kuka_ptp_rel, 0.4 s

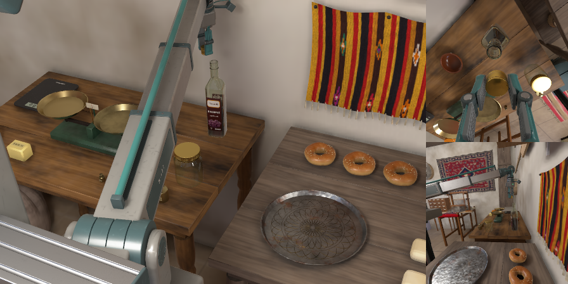R joints -16 101 231 237 0 -101 -127, 926 249 349, 0 1 -100, -60 -80 0, 31. Torso joints 715. Camera -529 -526 1202, 71 37 -60, 43 -90 -5

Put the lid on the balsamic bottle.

PTP_REL {A1 0.46, A2 -0.12, A3 5.5, A4 5.4, A5 -0.36, A6 -0.19, A7 -0.88}
GRIP(0.0)
